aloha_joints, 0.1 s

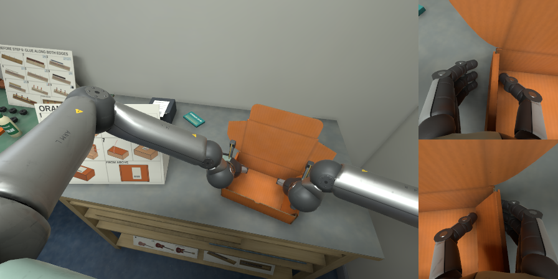R joints 65 40 -92 108 -65 -62 -111, 569 -190 34, 61 -15 -78, -22 -98 1, 37, tips 0 -30 145, 23 25 147, 0 25 147, -23 25 146. L joints 82 22 -118 100 -35 -54 -127, 614 41 38, 71 -10 -70, -15 -99 -2, 40, tips 0 30 145, 23 -28 147, 0 -28 146, -23 -28 147. Torso joints 808. Base. Camera 133 18 685, 66 16 -73, 24 -97 0
[1.434, 0.376, -2.066, 1.752, -0.608, -0.943, -2.214, 0.31, 0.000, 0.030, 0.145, 0.023, -0.028, 0.147, 0.000, -0.028, 0.146, -0.023, -0.028, 0.147, 1.126, 0.694, -1.600, 1.892, -1.133, -1.088, -1.940, 0.30, 0.000, -0.030, 0.145, 0.023, 0.025, 0.147, 0.000, 0.025, 0.147, -0.023, 0.025, 0.146, 0.808, 0.000, 0.000, 0.000]

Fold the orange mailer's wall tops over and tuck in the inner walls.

[1.434, 0.376, -2.066, 1.751, -0.608, -0.943, -2.214, 0.32, 0.000, 0.030, 0.144, 0.023, -0.028, 0.147, 0.000, -0.027, 0.146, -0.023, -0.028, 0.147, 1.126, 0.693, -1.600, 1.891, -1.133, -1.088, -1.940, 0.29, 0.000, -0.030, 0.145, 0.023, 0.026, 0.147, 0.000, 0.026, 0.147, -0.023, 0.021, 0.146, 0.808, 0.000, 0.000, 0.000]
